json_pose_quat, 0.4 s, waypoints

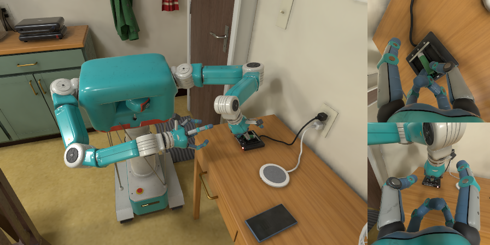R 434 242 112, -15 99 -7, 78 8 -62, 64, tips 0 -38 124, 72 0 123, 0 39 124, 17 0 79. L 431 443 38, -3 53 -84, 100 1 -3, 9, tips 0 11 123, 73 0 123, 0 -11 124, 17 0 79. Camera 1016 16 644, -76 20 -62, 26 96 -1
{"right": {"position": [0.434, 0.242, 0.112], "rotation": [0.634, -0.631, -0.371, -0.250], "gripper": 0.064, "thumb": [0.000, -0.038, 0.124], "index": [0.072, 0.000, 0.123], "middle": [0.000, 0.039, 0.124], "ring": [0.017, 0.000, 0.079]}, "left": {"position": [0.431, 0.443, 0.038], "rotation": [0.208, -0.678, -0.680, -0.186], "gripper": 0.009, "thumb": [0.000, 0.011, 0.123], "index": [0.073, 0.000, 0.123], "middle": [0.000, -0.011, 0.124], "ring": [0.017, 0.000, 0.079]}}

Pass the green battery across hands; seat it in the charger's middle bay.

{"right": {"position": [0.435, 0.242, 0.111], "rotation": [0.634, -0.632, -0.370, -0.249], "gripper": 0.063, "thumb": [0.000, -0.039, 0.123], "ring": [0.017, 0.000, 0.080]}, "left": {"position": [0.431, 0.442, 0.036], "rotation": [0.220, -0.675, -0.676, -0.197], "gripper": 0.000, "thumb": [0.000, 0.008, 0.124], "middle": [0.000, -0.009, 0.123], "ring": [0.017, 0.000, 0.080]}}
